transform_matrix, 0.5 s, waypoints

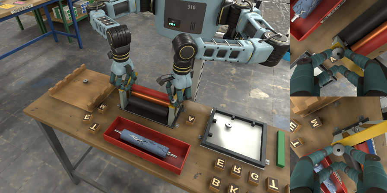R 517 -95 961, 0 0 -100, -93 38 0, 19, tips 18 -18 131, 19 18 131, -19 6 127, -19 -6 127. L 491 129 961, 0 0 -100, -62 -78 0, 19, tips 18 17 130, 19 -18 131, -19 -6 127, -19 5 127. Base. Camera 1025 273 1469, -65 -35 -67, -46 89 -1
right matrix: -0.375 -0.927 -0.004 0.517 -0.927 0.375 0.001 -0.095 0.001 0.004 -1.000 0.961; gripper: 0.019; thumb: 0.018 -0.018 0.131; index: 0.019 0.018 0.131; middle: -0.019 0.006 0.127; ring: -0.019 -0.006 0.127
left matrix: 0.781 -0.624 0.000 0.491 -0.624 -0.781 0.001 0.129 0.000 0.000 -1.000 0.961; gripper: 0.019; thumb: 0.018 0.017 0.130; index: 0.019 -0.018 0.131; middle: -0.019 -0.006 0.127; ring: -0.019 0.005 0.127
base: 0.000 0.000 0.000

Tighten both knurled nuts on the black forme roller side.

right matrix: -0.999 0.047 -0.001 0.529 0.047 0.999 0.003 -0.112 0.001 0.003 -1.000 0.962; gripper: 0.005; thumb: 0.018 -0.002 0.125; index: 0.019 -0.007 0.120; middle: -0.019 -0.006 0.121; ring: -0.019 0.007 0.121
left matrix: -0.329 -0.944 -0.001 0.513 -0.944 0.329 0.002 0.135 -0.002 0.002 -1.000 0.961; gripper: 0.004; thumb: 0.019 0.002 0.124; index: 0.019 0.007 0.120; middle: -0.019 0.005 0.120; ring: -0.019 -0.005 0.120
